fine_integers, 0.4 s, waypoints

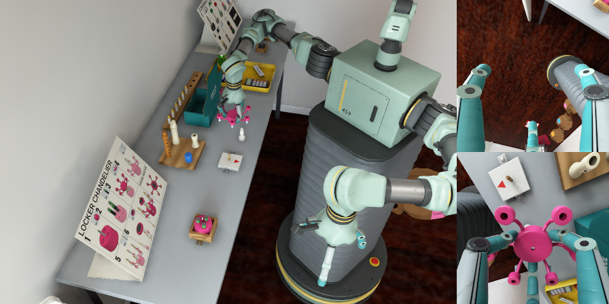R 230 -478 158, 0 -1 -100, -28 -96 1, 58, tips 0 -36 147, 32 19 146, -33 19 146. L 556 257 402, 0 0 -100, 0 -100 0, 142, tips 0 82 147, 71 -41 147, -71 -41 147. Base. Camera 1022 478 1236, -43 -54 -72, -77 64 -2
23044,-47842,15795,30996,-4509,31,5779,0,-3588,14669,3191,1858,14646,-3286,1882,14650,55579,25747,40164,-31406,-6,26,14210,0,8201,14657,7110,-4102,14653,-7109,-4104,14653,0,0,0

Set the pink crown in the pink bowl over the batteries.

35924,-37683,16704,30965,-5161,32,4282,0,-2482,14381,1791,1036,14203,-1897,1084,14265,55582,25764,40145,-31413,-4,29,14210,0,8202,14656,7110,-4103,14653,-7110,-4104,14653,2,9,4
